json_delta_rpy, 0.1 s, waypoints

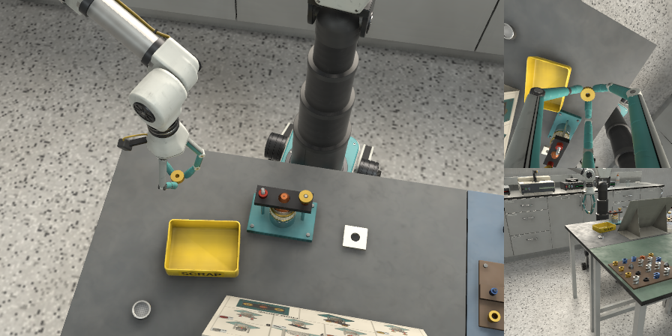R 411 -238 907, 0 1 -100, -100 -7 0, 24, tips 0 -19 197, 16 8 198, -16 10 198. Base. Camera 943 131 2065, -46 -17 -87, -33 94 -1

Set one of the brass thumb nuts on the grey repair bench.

{"arm": {"position": {"x": 10.4, "y": -59.9, "z": -70.0}, "rotation": {"roll": -0.3, "pitch": -0.3, "yaw": -39.3}, "grip": 0.06, "thumb": {"thumb_x": 0.0, "thumb_y": 12.0, "thumb_z": -4.0}, "index": {"index_x": -22.0, "index_y": -9.0, "index_z": -9.0}, "middle": {"middle_x": 20.0, "middle_y": -13.0, "middle_z": -9.0}}, "base": {"forward": 0.0, "left": 0.4, "turn_left": 0.0}}
